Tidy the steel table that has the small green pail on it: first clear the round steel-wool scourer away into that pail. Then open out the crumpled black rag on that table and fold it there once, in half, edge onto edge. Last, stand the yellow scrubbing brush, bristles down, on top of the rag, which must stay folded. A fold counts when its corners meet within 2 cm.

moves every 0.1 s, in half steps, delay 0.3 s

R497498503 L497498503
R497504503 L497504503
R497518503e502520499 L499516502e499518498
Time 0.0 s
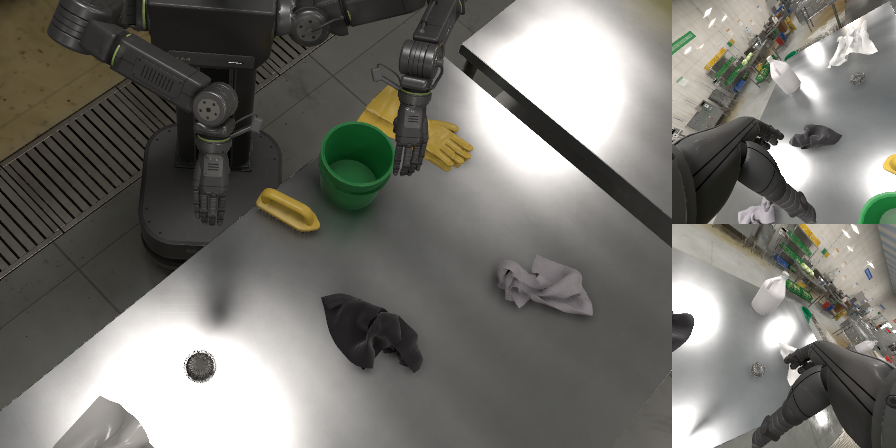C561 R489859446500600500502500400081t513490603i518589604m503590605r489590602l476588586e421811507 L577857480500600500498500600081t513510603i518411604m503410605r489410602l476412586e600832573

R499536502e502540499 L499536502e499538498
R499554502e501556498 L499554502e501556498
R498564501e501560496 L499566502e504562499
R498562501e501558496 L499562502e502560499
R497558503e501556498 L497558503e502556499
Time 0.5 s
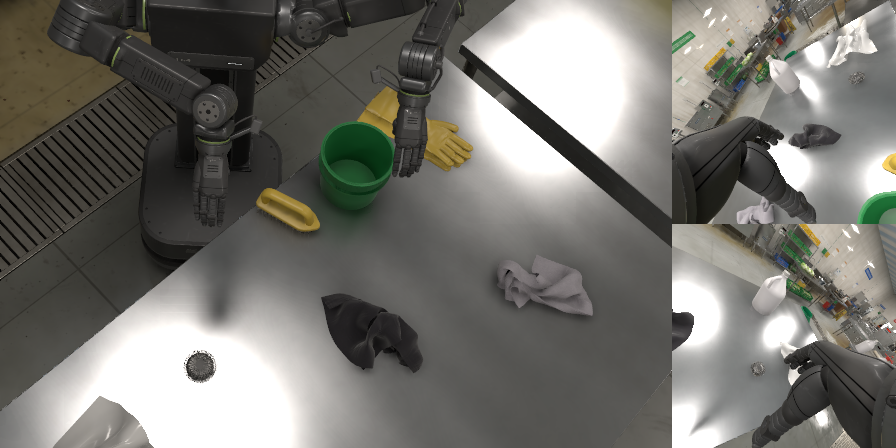C561 R489861446500600500502500400081t513490603i518589604m503590605r489590602l476588586e421813507 L577860480500600500498500600081t513510603i518411604m503410605r489410602l476412586e600834573

R497550503e502554499 L497548503e499552498
R497536503e503548503 L497534503e497542497
hold
hold
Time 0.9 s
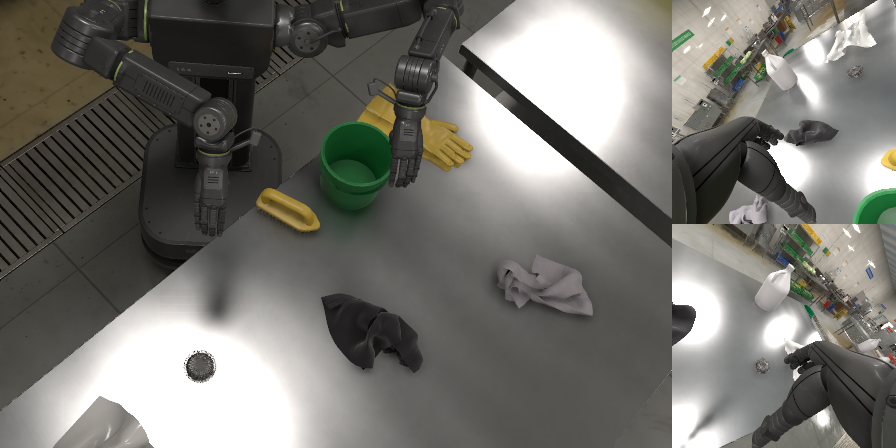C561 R489872446500600500502500400081t513490603i518589604m503590605r489590602l476588586e421823506 L577870480500600500498500600081t513510603i518411604m503410605r489410602l476412586e601844573

hold
hold
hold
R499500504501502496500
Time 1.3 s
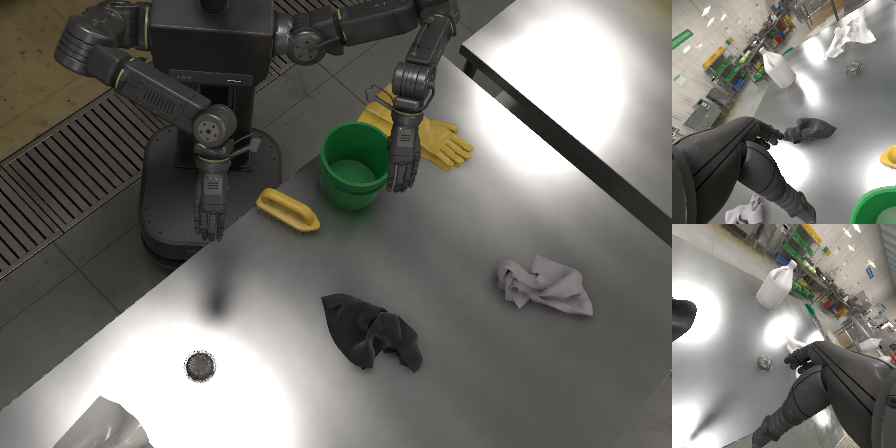C561 R489876446500600500502500400081t513490603i518589604m503590605r489590602l476588586e421829507 L577874480500600500498500600081t513510603i518411604m503410605r489410602l476412586e600849572

R505504509506504486500
R512508520517508471500e482508495
R519510530529516453500e471512491
R528506542542524435500e458516491
R535494551556536416500e444522490
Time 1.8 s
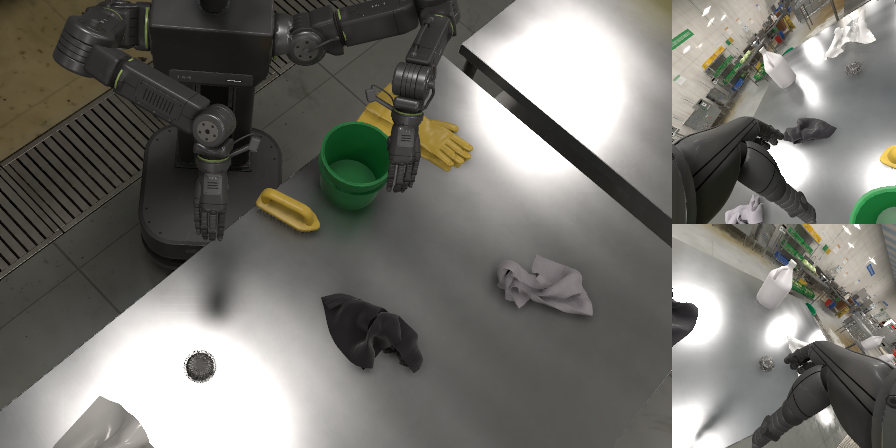C561 R490877447506600503500503400081t513490603i518589604m503590605r489590602l476588586e420829506 L577874480500600500498500600081t513510603i518411604m503410605r489410602l476412586e600849572

R540476555572546400500e431530490
R538452556589558387500e419536491
R528420548607568376500e407544494
R508392531624580369500e398552499
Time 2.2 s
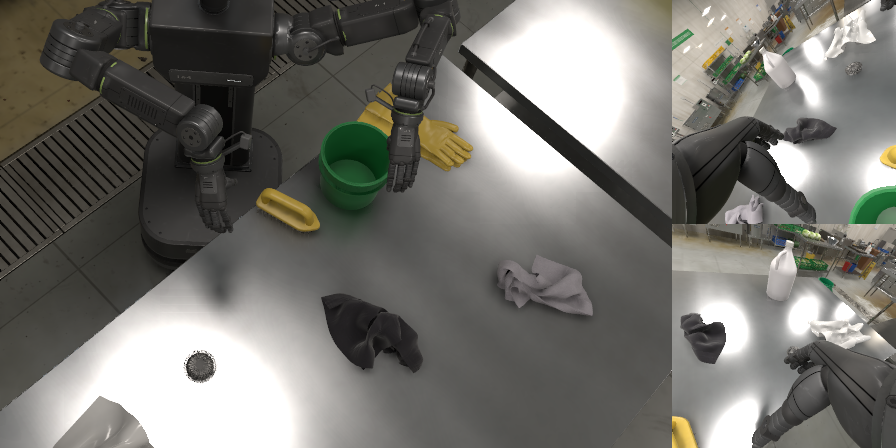C561 R496877454541589521491527404081t513490603i518589604m503590605r489590602l476588586e415831506 L577874480500600500498500600081t513510603i518411604m503410605r489410602l476412586e600849572

R479368506644586366500e392558507
R442358476662588365500e390566513
R402364446678588362500e388572522
R360388420693584363500e387576533
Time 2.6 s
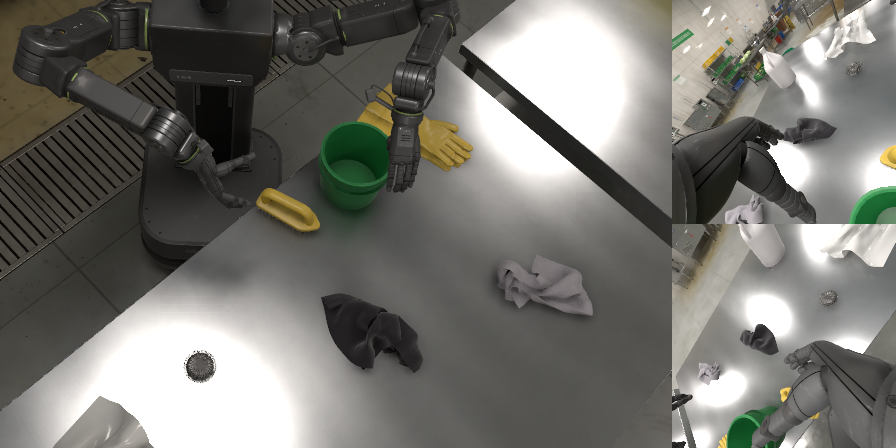C561 R503863461594522527498580440081t513490603i518589604m503590605r489590602l476588586e401837505 L577874480500600500498500600081t513510603i518411604m503410605r489410602l476412586e600849572

R327426406701578362500e391578542
R302474405705570361500e394580554
R293522417705562361500
R297566439701554362500
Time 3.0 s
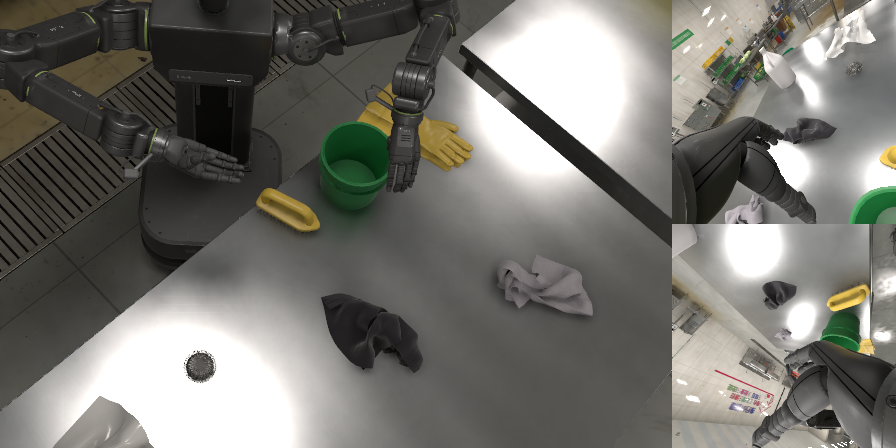C561 R487839450579452461557580517081t513490603i518589604m503590605r489590602l476588586e383847509 L577874480500600500498500600081t513510603i518411604m503410605r489410602l476412586e600850572

R314598470692550367500
R335622501683546372500
R357638531677546379500
R374648555668546386500
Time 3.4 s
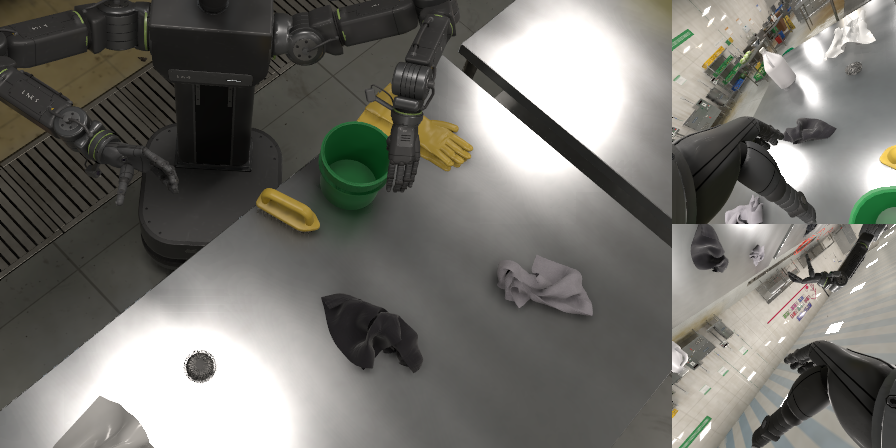C561 R453844435526497404594480526081t513490603i518589604m503590605r489590602l476588586e366859518 L577874480500600500498500600081t513510603i518411604m503410605r489410602l476412586e600850572

R391652573660548394500
R409646585647550406500
R428630586630548423500
R445608581608542440500
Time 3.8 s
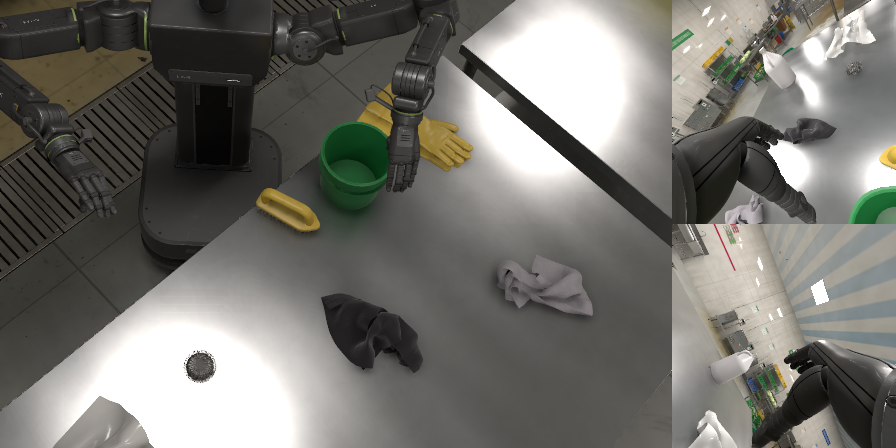C561 R428871442530573438550433445081t513490603i518589604m503590605r489590602l476588586e354871536 L577874480500600500498500600081t513510603i518411604m503410605r489410602l476412586e600849572

R461582569584534457500
R474556551558524470500
R484532531535516482500
hold
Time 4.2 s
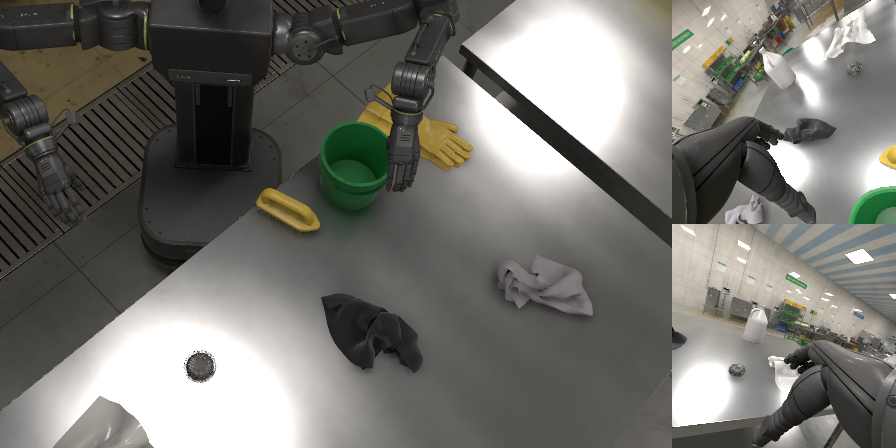C561 R419889455550583477513467407081t513490603i518589604m503590605r489590602l476588586e350875545 L577874480500600500498500600081t513510603i518411604m503410605r489410602l476412586e600849572

hold
R499500504502500501500
R501498502
hold
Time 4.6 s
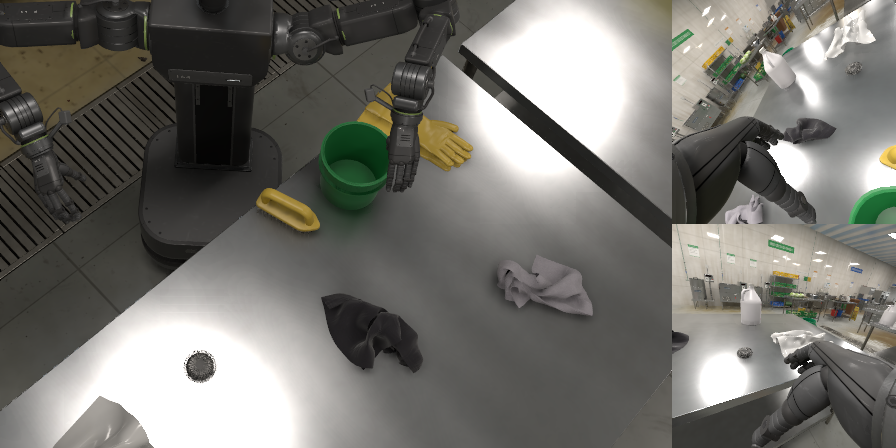C561 R417895461558581489502486401081t513490603i518589604m503590605r489590602l476588586e349877550 L577874480500600500498500600081t513510603i518411604m503410605r489410602l476412586e600849572

hold
L504502499499498502500
L515508494495494505500
L532522481493488512500
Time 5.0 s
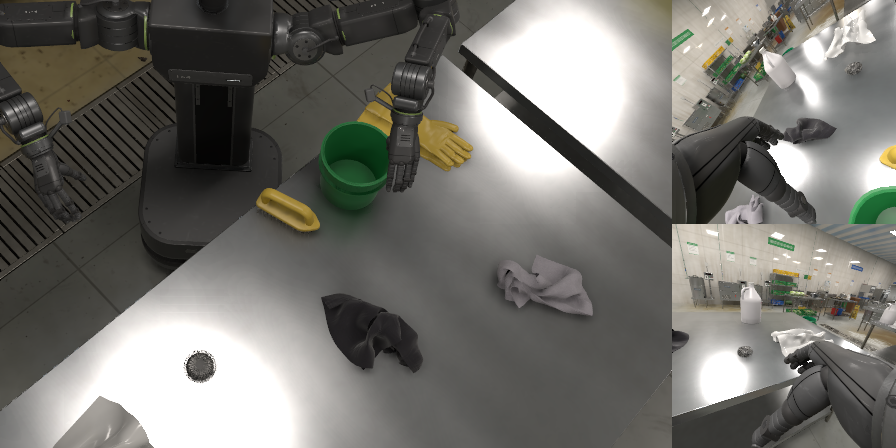C561 R417895461557581490502486401081t513490603i518589604m503590605r489590602l476588586e349877549 L577874480500600500498500600081t513510603i518411604m503410605r489410602l476412586e600849572

L551540467489480522500e524562487
L563562450487474528500e531588475
L568588432485468535500e533614460
L558616410486466539500e528628443
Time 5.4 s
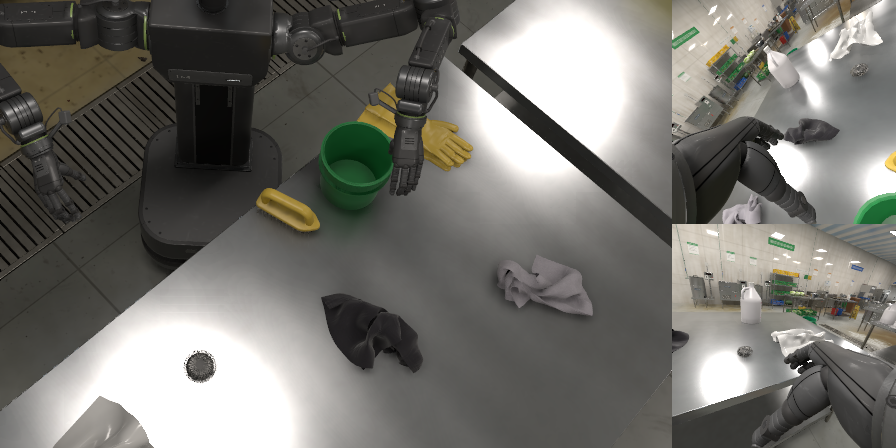C561 R417895461557581490502486401081t513490603i518589604m503590605r489590602l476588586e349877549 L581877477494600497492503600081t513510603i518411604m503410605r489410602l476412586e602854572

L534644387488468541500e518640421
L497666366492472538500e502644394
L448680346494478533500e481640368
L392676330494488524500e457622344
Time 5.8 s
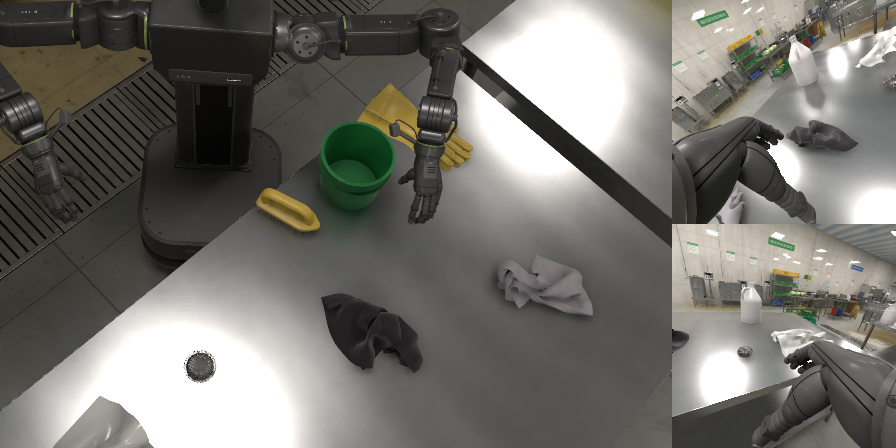C561 R417895461557581490502486401081t513490603i518589604m503590605r489590602l476588586e349877549 L590891466477597488476506597081t513510603i518411604m503410605r489410602l476412586e606868567

L334660323493500512500e432602326
L285634326489512499500e408572316
L249602338484522488500e385544314
L229566358477528475500e369512322
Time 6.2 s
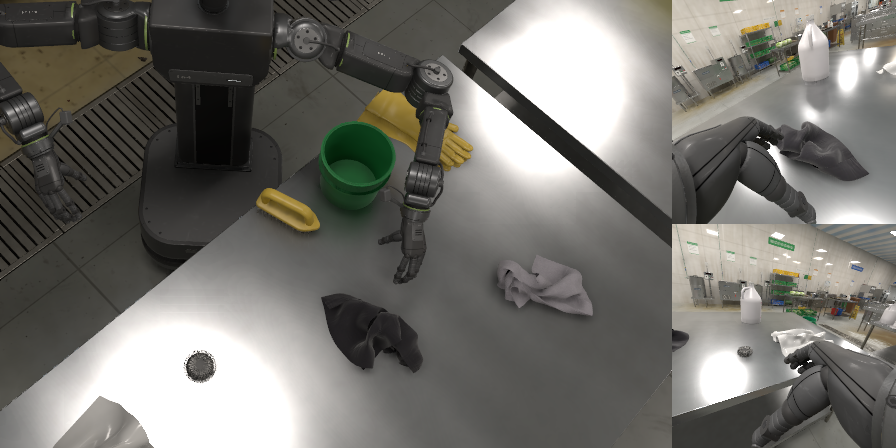C561 R417895461557581490502486401081t513490603i518589604m503590605r489590602l476588586e349877549 L581919441460590482465503593081t513510603i518411604m503410605r489410602l476412586e604891548

L225532382470534467500e358484337
L237502404464538460500e354462359
L258480427461540457500e356446384
L288466446459540457500e363444407
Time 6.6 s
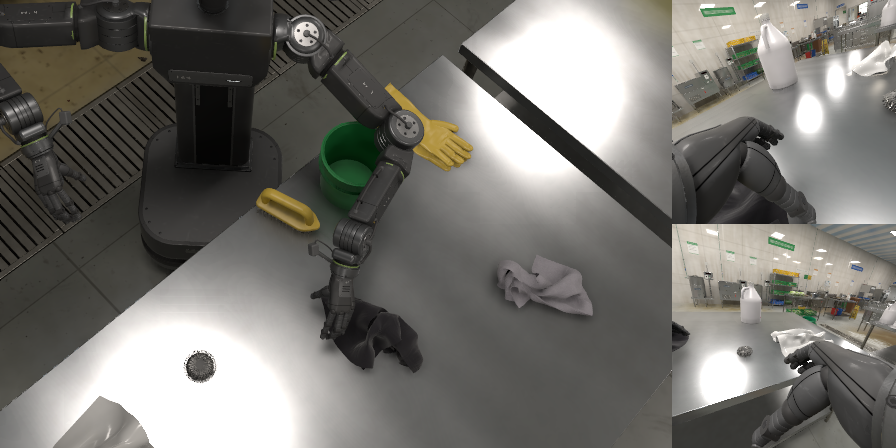C561 R417895460557581490502486401081t513490603i518589604m503590605r489590602l476588586e349877550 L542936415464591480476512596081t513510603i518411604m503410605r489410602l476412586e588900519

L322458461460538461500e380442431
L356458475464532466500e400448453
L394464483472526472500e421456468
L429472492480518481500e445472480
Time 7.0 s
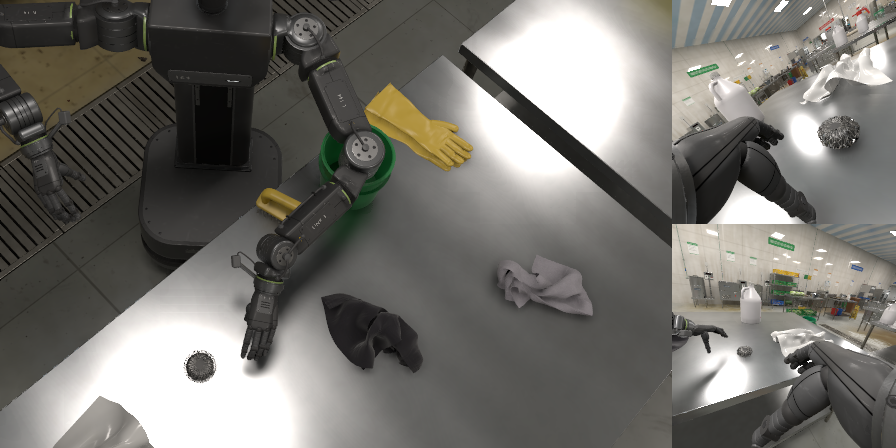C561 R416895460557581490502486401081t513490603i518589604m503590605r489590602l476588586e349877550 L504934403480592467503534594081t513510603i518411604m503410605r489410602l476412586e565893498

L464482495e466480489
L485492500
hold
hold
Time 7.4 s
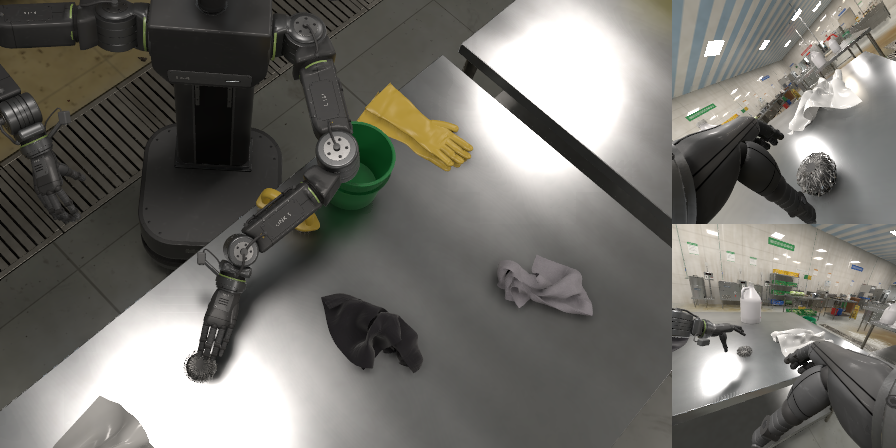C561 R416895461557581490502486401081t513490603i518589604m503590605r489590602l476588586e349878550 L487929399488589456522546586081t513510603i518411604m503410605r489410602l476412586e551885492

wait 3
L503496503
L504496505
hold
hold
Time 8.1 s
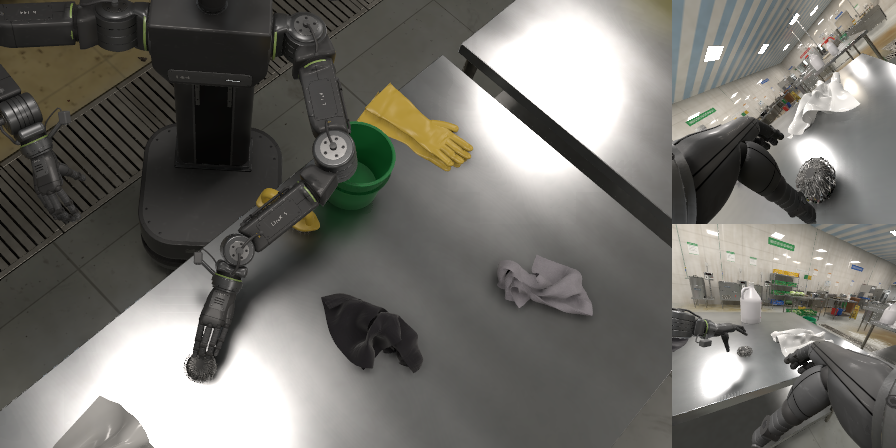C561 R416895461557581490502486401081t513490603i518589604m503590605r489590602l476588586e349877550 L486928399488589455523547586081t513510603i518411604m503410605r489410602l476412586e549884491

hold
L500502500499504496500
L498506499499508490500
L495512495501514479500
L492518494503520472500
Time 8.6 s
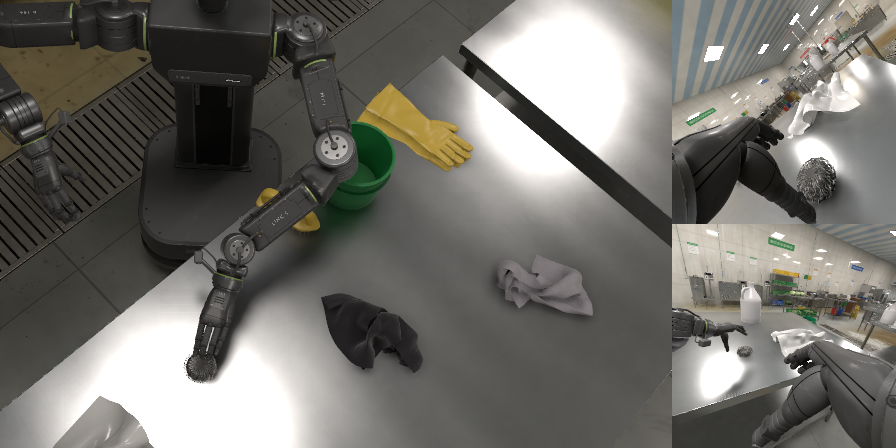C561 R416895461557581490502486401081t513490603i518589604m503590605r489590602l476588586e349877550 L486928399488589455523547586081t513510603i518411604m503410605r489410602l476412586e550884491

L490522492503524466500
L489522491503526464500
L489522491502528462500
L489522491502528462500
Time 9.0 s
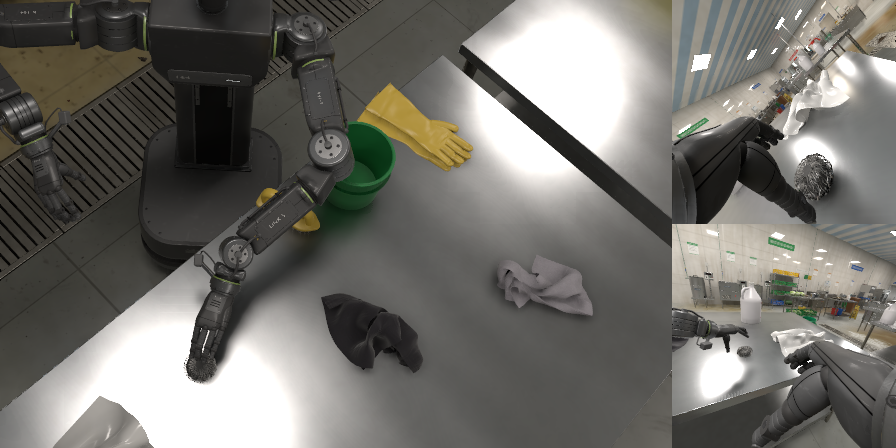C561 R416895461557581490502486401081t513490603i518589604m503590605r489590602l476588586e349877550 L485930398495590456535543583081t513510603i518411604m503410605r489410602l476412586e547883490

L489522491502528462500e445500494
L489522491502528462500e449516497
L489526491503528464500e449534497
L493530489501524466500
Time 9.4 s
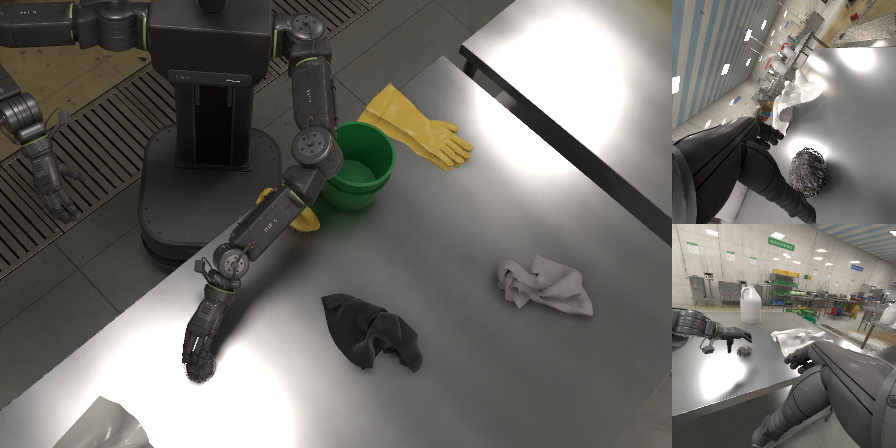C561 R416895461557581490502486401081t513490603i518589604m503590605r489590602l476588586e349877550 L483935396509590458558530576081t513510603i518411604m503410605r489410602l476412586e537879489

L498538486501518475500
L505544482500512484500
L509544479
L512542482
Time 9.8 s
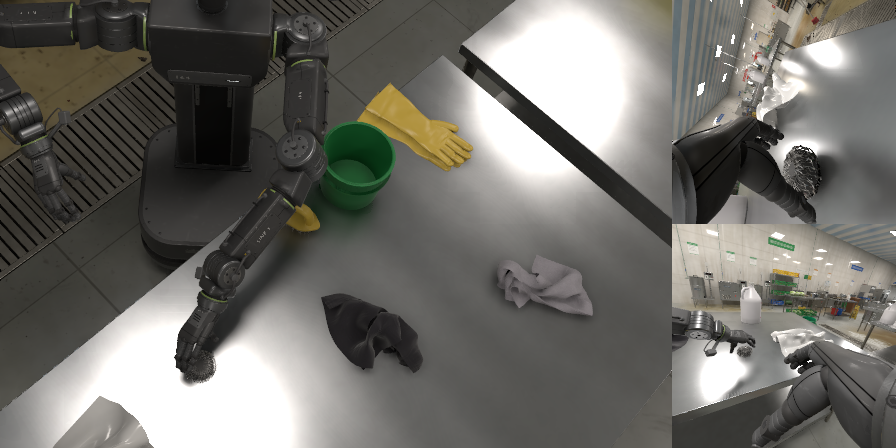C561 R416895461557581490502486401081t513490603i518589604m503590605r489590602l476588586e349877550 L482939394519588457571518568081t513510603i518411604m503410605r489410602l476412586e531883489

L510530491
L508518498
L505506503
L505504505500500500500
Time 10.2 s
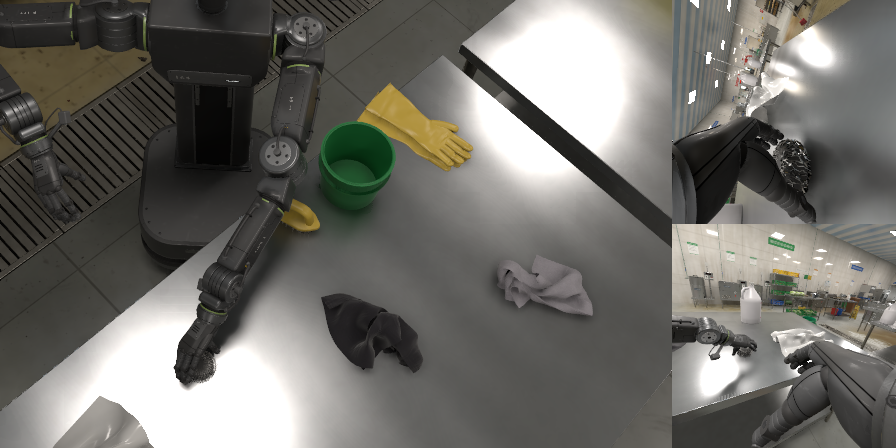C561 R416895460557581490502486401081t513490603i518589604m503590605r489590602l476588586e349877550 L483946390521587456574515565081t513510603i518411604m503410605r489410602l476412586e522892490

hold
Lt503499500
hold
Lt503498501r500504500l500503502
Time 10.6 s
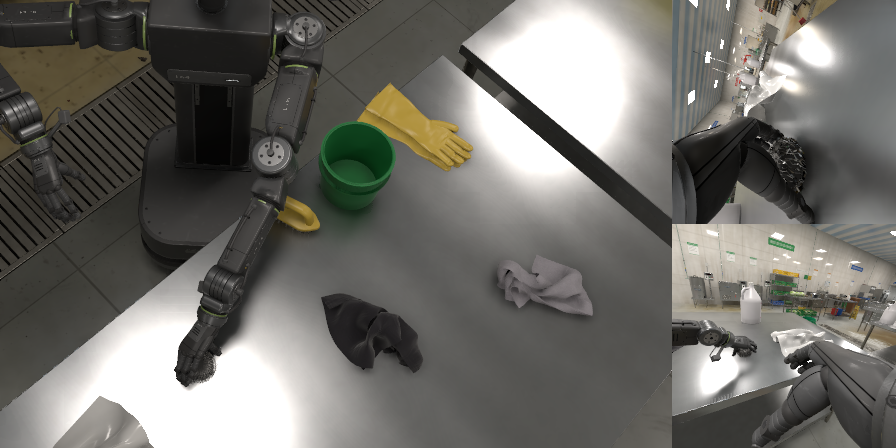C561 R416895461557581490502486401081t513490603i518589604m503590605r489590602l476588586e349877550 L483947390522587457574514565081t510511603i518411604m503410605r489410602l476412586e518895491

L503500503t503491503i500505502m500504500
L502498501t502487504i500508502m500506500r500508500l500506503
Lt503486503
Lt503488503i500505501m500503500
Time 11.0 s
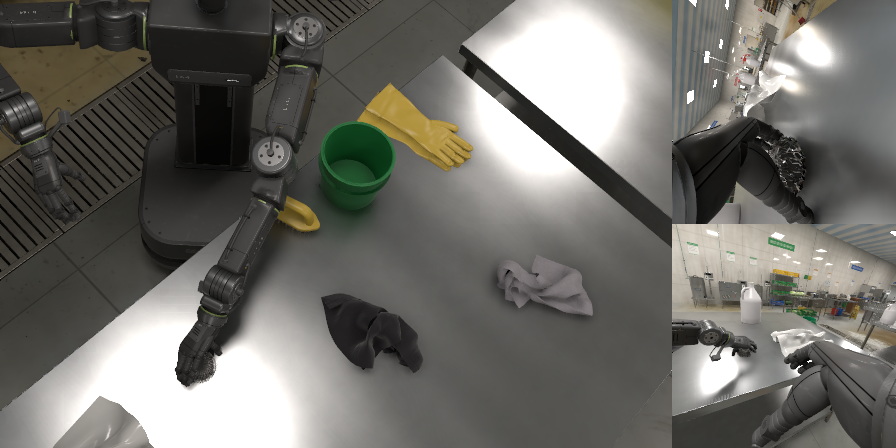C561 R416895461557581490502486401081t513490603i518589604m503590605r489590602l476588586e349877549 L484947390522588457574514565081t510511603i518411604m503411605r490412602l476414587e518895491

L501500504t503490502i500503501m500503501r500503500l500502501
Lm500503500
Li500503500r500502500
Li500504500
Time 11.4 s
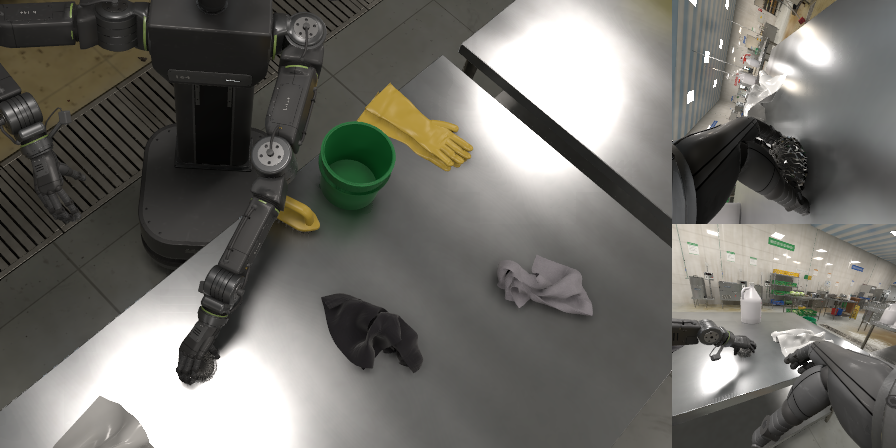C561 R417895461557581490502486401081t513490603i518589604m503590605r489590602l476588586e349877549 L484947390522587457574514565072t509502605i518419606m503416605r490419602l476419589e517895491

hold
Lt504493501r500501500l500501500
Lt504492501
Lm500501500
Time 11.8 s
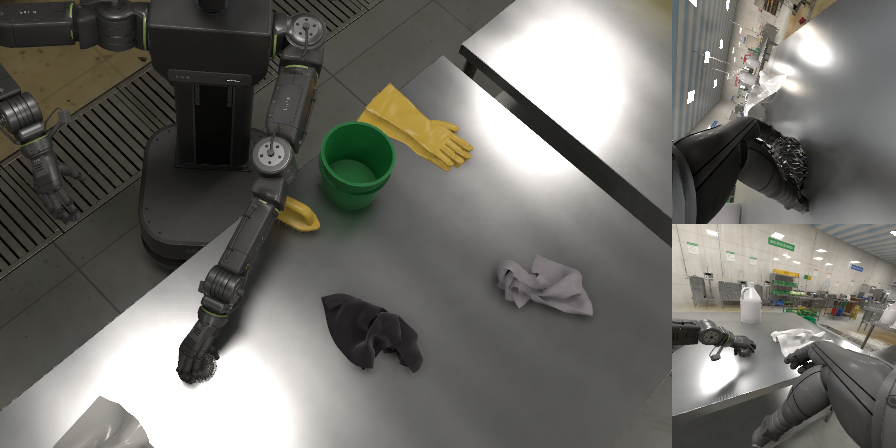C561 R416895461557581490502486401081t513490603i518589604m503590605r489590602l476588586e349877550 L484947390522587457574514565069t509501606i518420606m503419605r490421602l476420590e517895491

Li499503500r500501500
Ll500500501
Lm500501500r500501500
L501496504
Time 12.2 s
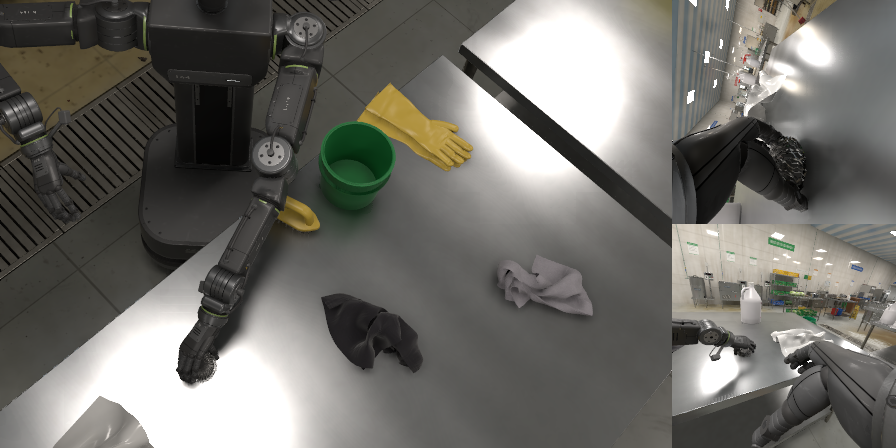C561 R416895461557581490502486401081t513490603i518589604m503590605r489590602l476588586e349877550 L484947390522587457574514565067t509499606i518421606m503419605r490421602l476421590e517895491

L505482509t505493500r500501500l500501501
L512462520i500503500m500501500
L525434539t501495500i500504500m500502500r500501500
L539414560502502501500t498496500i500506500m500503500r500502500l500502501
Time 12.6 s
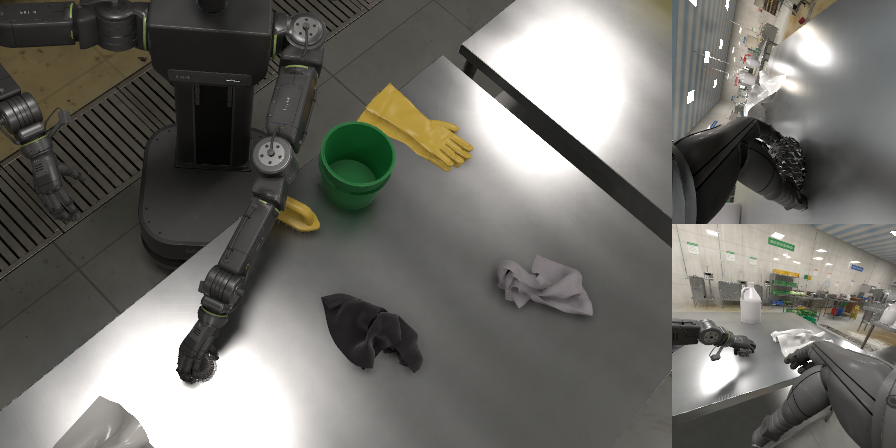C561 R416895461557581490502486401081t513490603i518589604m503590605r489590602l476588586e349877550 L484947390522587457574514565065t509498606i517422606m503420605r490422602l476421590e518895491

L553408581507504502500t497496499i501506500m500503500r500503500l500502501
L564414597509506504500m500503500r500503500
L571420607512508505500t499494499m500503500r500503500l500502500
L574426612514510505500t500492500i500506500m500504500r500504500l500503500
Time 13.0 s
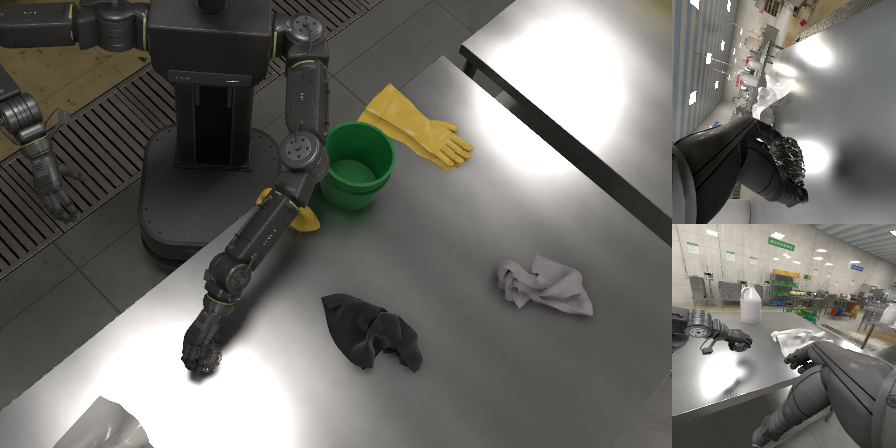C561 R416895460557581490502486401081t513490603i518589604m503590605r489590602l476588586e349877550 L487937395522587456575514565059t512494606i517424606m503422605r490424602l477424591e533883489

L575428614516510504500t501491500m500504500l500503500
L574430612516510504500m500505500r500503500
L574430612516510504500t501490500m500504500
L574432612516510504500t500490500
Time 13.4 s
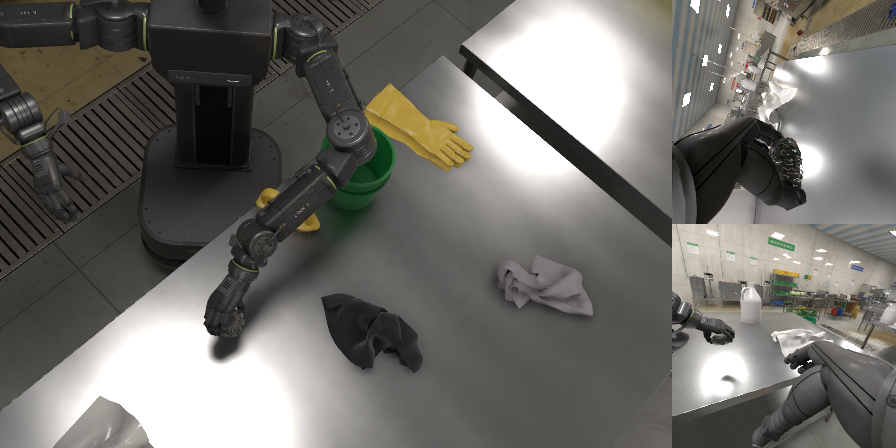C561 R417895461558581490502486401081t513490603i518589604m503590605r489590602l476588586e349878550 L498925411518590460577512562058t510495605i518426606m504423605r490428602l477427592e556869494

L574432612516510504500r500501500
L575434614516510504500
L575438614516512504500e583490593
L577444616518512504500i499506500m500504500r500502500l500501500
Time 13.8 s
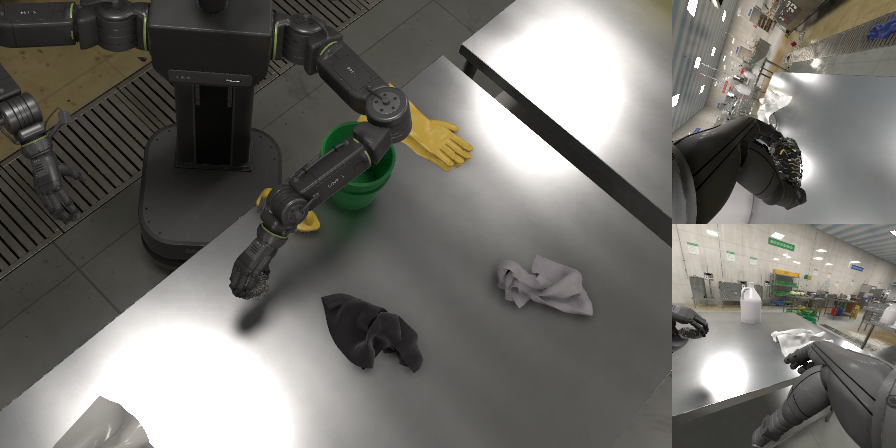C561 R416895461558581490502486401081t513490603i518589604m503590605r489590602l476588586e349878550 L510914429514593467580509559056t511494605i518426606m504424605r490429602l477428592e575863505

L578454618518512504500
L581464621516510504500
L581478623516510504500
L582486625516510504500t500490499i500506500m500504499l500501500
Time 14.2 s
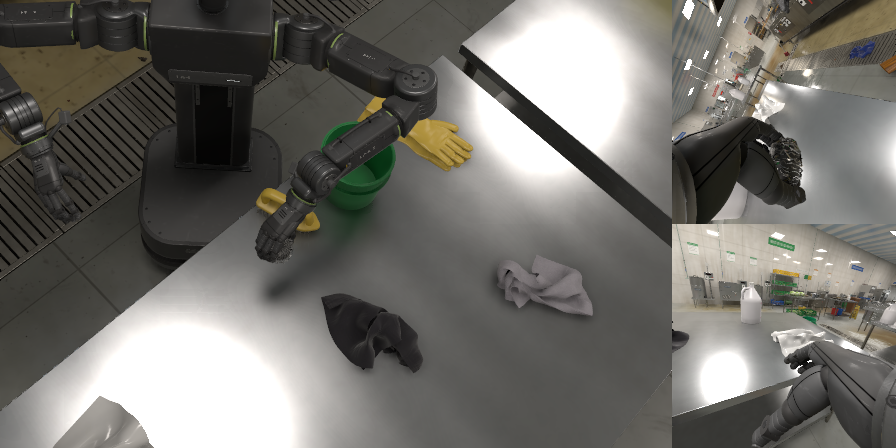C561 R417895461557581490502486401081t513490603i518589604m503590605r489590602l476588586e349877550 L522904447510596474583506555055t510493605i518427606m504425605r490430602l477429592e589861521

L582496625518512504500
L582498625516512504500
L582502625516512504500
L582502625516510504500
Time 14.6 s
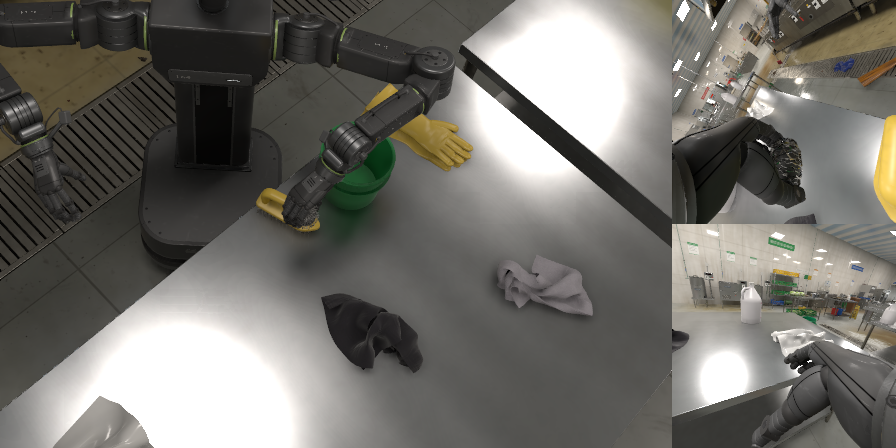C561 R417895461557581490502486401081t513490603i518589604m503590605r489590602l476588586e349877550 L535901467506598481586504551053t510492605i517427605m504426605r490430602l477430592e601866538

L582502625516510504500t499492500i500506500r500502500
L581502621516510504500
L574502611516510504500
L565504601513510503500t500490499i500506500m500505500l500502500e489520596
